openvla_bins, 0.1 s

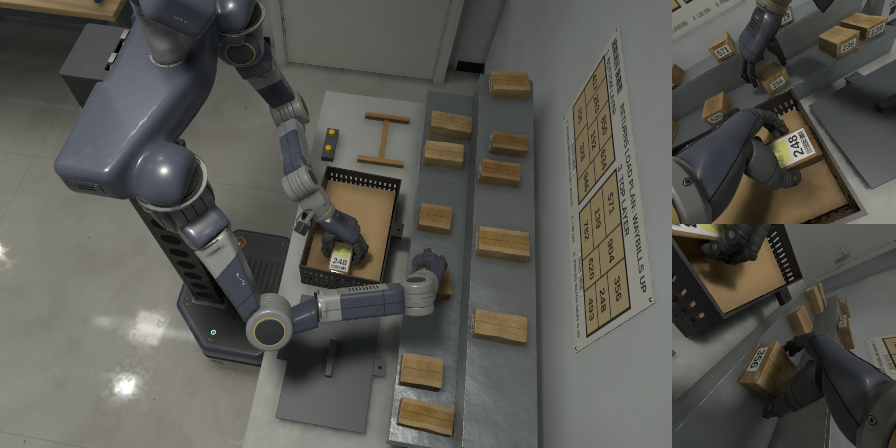R 232 140 1290, 39 44 81, 1 -88 47, 90, tips 15 -6 125, 23 99 126, 7 99 125, -10 40 66, -22 39 60. L 14 81 1336, -6 68 73, -98 -19 9, 61, tips 15 -9 124, 24 -84 126, 6 -84 125, -10 -41 63, -21 -39 57. Base. Camera 1312, 0 -47 -88

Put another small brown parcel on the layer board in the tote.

128 128 128 128 128 128 227 128 130 128 128 126 128 128 125 128 128 128 128 128 128 128 128 128 128 128 128 128 161 128 128 128 128 128 128 128 128 128 128 128 130 128 128 128 128 128 128
